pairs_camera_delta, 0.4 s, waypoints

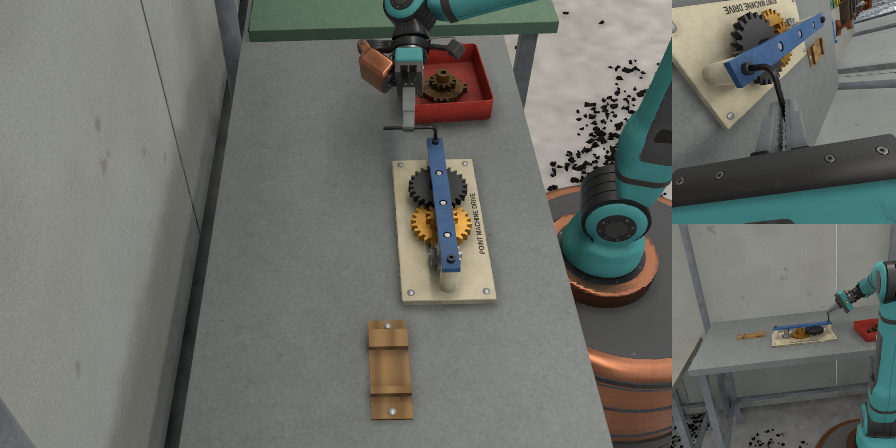R 128 -177 1328, -4 98 -22, -12 -22 -97, 5. Camera 971, -4 -68 -73

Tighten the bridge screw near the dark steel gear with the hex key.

position x=+1 y=-3 z=-1 rotation rx=+0.9 ry=+0.2 rz=+3.6 grip=-5
